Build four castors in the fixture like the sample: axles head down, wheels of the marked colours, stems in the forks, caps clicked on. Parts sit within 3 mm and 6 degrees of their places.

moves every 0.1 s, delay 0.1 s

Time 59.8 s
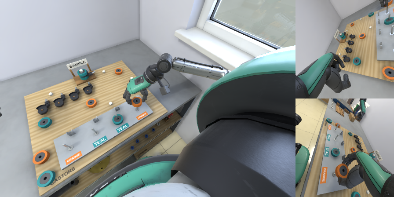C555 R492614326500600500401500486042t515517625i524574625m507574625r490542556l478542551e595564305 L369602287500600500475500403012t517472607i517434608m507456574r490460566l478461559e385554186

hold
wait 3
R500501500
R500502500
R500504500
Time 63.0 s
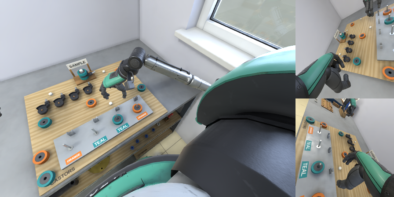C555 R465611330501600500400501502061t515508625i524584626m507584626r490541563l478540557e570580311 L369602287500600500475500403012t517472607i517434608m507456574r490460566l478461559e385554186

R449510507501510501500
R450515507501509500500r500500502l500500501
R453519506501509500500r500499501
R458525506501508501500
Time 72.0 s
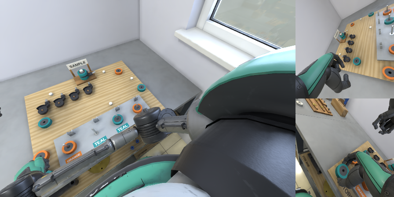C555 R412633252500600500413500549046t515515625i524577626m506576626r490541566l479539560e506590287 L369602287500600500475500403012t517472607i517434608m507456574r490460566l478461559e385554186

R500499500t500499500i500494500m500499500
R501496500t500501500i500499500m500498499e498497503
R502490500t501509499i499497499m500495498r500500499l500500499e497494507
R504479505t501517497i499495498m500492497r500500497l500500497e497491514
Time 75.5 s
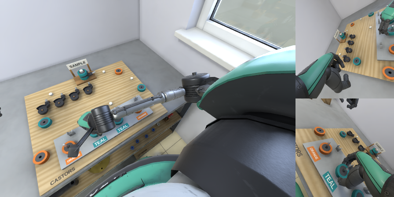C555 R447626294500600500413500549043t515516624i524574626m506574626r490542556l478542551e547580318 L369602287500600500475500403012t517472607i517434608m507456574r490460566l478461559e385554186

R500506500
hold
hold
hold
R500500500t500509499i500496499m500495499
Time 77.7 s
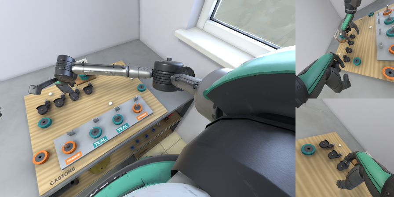C555 R411617336501600499418501558061t515508624i524585626m506585626r490540566l478539560e518568320 L369602287500600500475500403012t517472607i517434608m507456574r490460566l478461559e385554186

R484524520
R492519510
R497513504
R499507501
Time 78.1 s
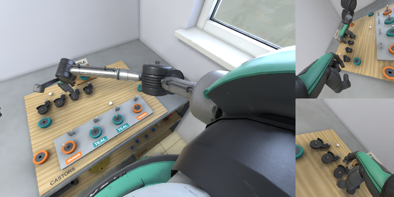C555 R406626344501600499419501559061t515508624i524585626m506585626r490540566l478539560e509568316 L369602287500600500475500403012t517472607i517434608m507456574r490460566l478461559e385554186

R500503500
hold
R501501500
hold
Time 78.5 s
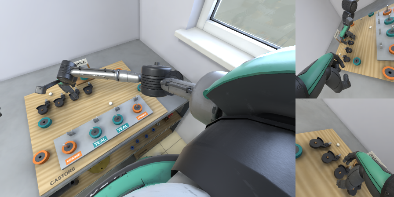C555 R405627344500600500419501559061t515508624i524585626m506585626r490540566l478539560e509569315 L369602287500600500475500403012t517472607i517434608m507456574r490460566l478461559e385554186

hold
hold
R500504500t500505500i500495500m500495500
R501508499
R501510499t500505500m500494500
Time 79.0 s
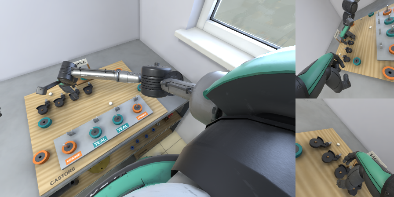C555 R405628344500600500419500559060t515509624i524584626m506584626r490540566l478539560e509569315 L369602287500600500475500403012t517472607i517434608m507456574r490460566l478461559e385554186

R500509500t500504500i500495500m500494500
R500506500t500504500i500495500m500494500
R500503500t500504500i500495500m500494500
R500501500t500504500i500494500m500494500
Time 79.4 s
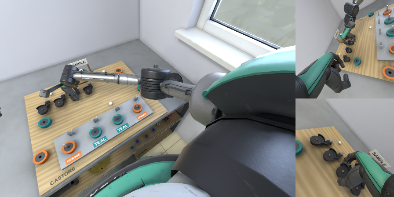C555 R406631343500600500419501559047t515515624i524577626m506576626r490540566l478539560e508570314 L369602287500600500475500403012t517472607i517434608m507456574r490460566l478461559e385554186

Rt499500500i500499500m500498499
Rt500507499i499497499m500496498r500500499l501500499
Rt501514498i499494499m500494498r500500497l501500497
R500496499t501518497i499492499m500491498
R502489498i499492499r500500497
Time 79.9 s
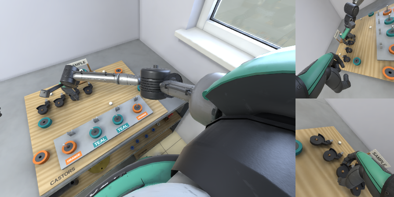C555 R406632344500600500419500559043t515516624i524575625m506574625r490540565l479539559e508570314 L369602287500600500475500403012t517472607i517434608m507456574r490460566l478461559e385554186

R507479492t501517497i499490498m500489497r500500497l501501497e513496511
R514472484e521497515
R523471472i499488498r500500497e528501514
R530475464i499490499r500501497l500500498e532504512
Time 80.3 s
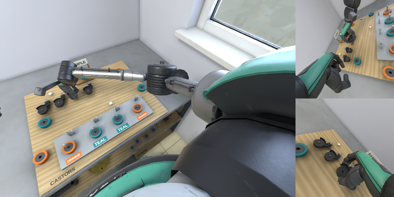C555 R408624340500600500420500559042t515518624i524575625m506574626r490540561l479540555e513569317 L369602287501600500475500403012t517472607i517434608m507456574r490460566l478461559e385554185

R534481460e532506509
R536486459t502518497r500501497l500500498e530507506
R536489458e527506504
R536492458e525506502
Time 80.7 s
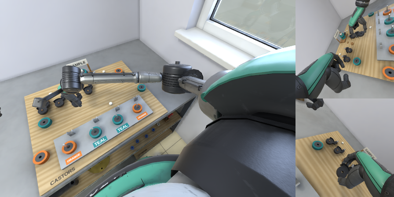C555 R423615322499600500420499560042t515517624i524574626m506574626r490541558l479540553e527572321 L369602287500600500475500403012t517472607i517434608m507456574r490460566l478461559e385554186

R536495457i499491498m500490497r500501499l500501499e522507500
R536497457e520507498
R534499460e517508497
R530501465r499501499l500501499e514507496
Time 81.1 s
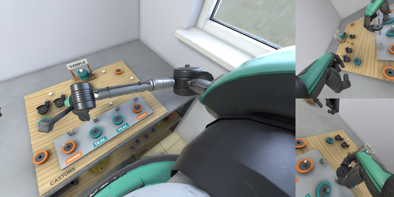C555 R438613304499600500420499560042t515517624i524574626m506574626r490542557l478541552e537575322 L369602287500600500475500403012t517472607i517434608m507456574r490460566l478461559e385554186

R522504474
R513505484
R506505493t501515498i499493499m500492498
R502504498t501513498i499494499m500493498r500501500
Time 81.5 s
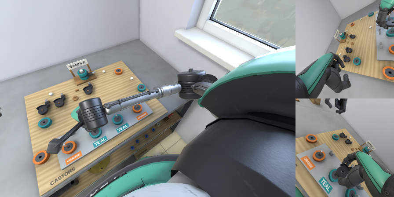C555 R446614295499600500420499559042t515517624i524574625m506574626r490543556l478542551e542577320 L369602287500600500475500403012t517472607i517434608m507456574r490460566l478461559e385554186

hold
hold
hold
Rt502515498i499493499m500492498
Rt502517497i499492499
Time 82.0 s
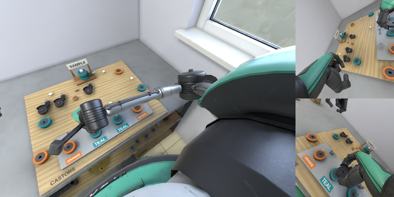C555 R446615295500600500420500559042t515517624i524574626m506574626r490543556l478542551e542578320 L369602287500600500475500403012t517472607i517434608m507456574r490460566l478461559e385554186

Rt502515498i499493499
Rt501513498i499494499m499493498
hold
hold
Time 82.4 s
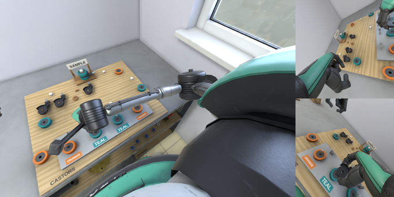C555 R446615295500600500420500559042t516517624i524574626m506574626r490543556l478542551e542578320 L369602287500600500475500403012t517472607i517434608m507456574r490460566l478461559e385554186

R499500501m500493498
Rt501514498
R499500501t501516497i499492498m500492498
R499501501t501518497m500491498
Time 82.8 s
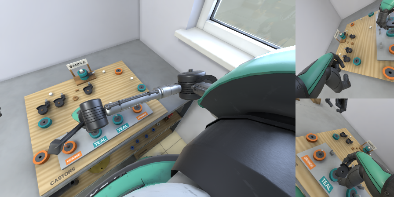C555 R446615295500600500420500559042t516517624i524574626m506574626r490543556l478542551e542578320 L369602287500600500475500403012t517472607i517434608m507456574r490460566l478461559e385554186

R499504501i499491498
R500507500
R500510499
R500514499
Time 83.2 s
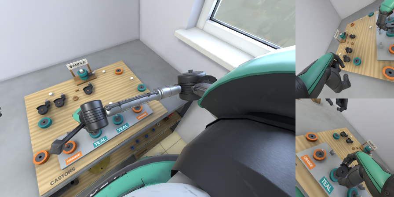C555 R446618295500600500420500559042t516517624i524574625m506573626r490543556l478542551e542578319 L369602287500600500475500403012t517472607i517434608m507456574r490460566l478461559e385554186

R500515500
R500515500
R501511500
R500508500
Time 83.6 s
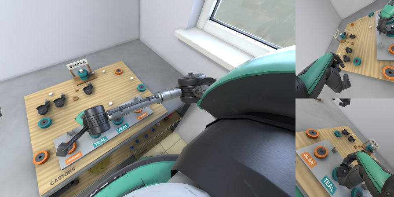C555 R446624295500600500420500559042t516517624i524574625m506573626r490543556l478542551e543580318 L369602287500600500475500403012t517472607i517434608m507456574r490460566l478461559e385554186

R500505500
R500503500
hold
hold
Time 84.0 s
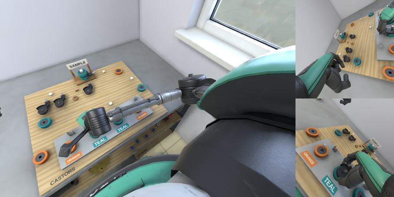C555 R446626295500600500420500559042t516517624i524574625m506573626r490543556l478542551e544581317 L369602287500600500475500403012t517472607i517434608m507456574r490460566l478461559e385554186

Rt500518496
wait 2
Rt500512498i500495499m500494498
R500499499t500503500i500499500m500499500
R500496499t500499500i500501500m500501500
R500491500t500499500i500501500m500501500
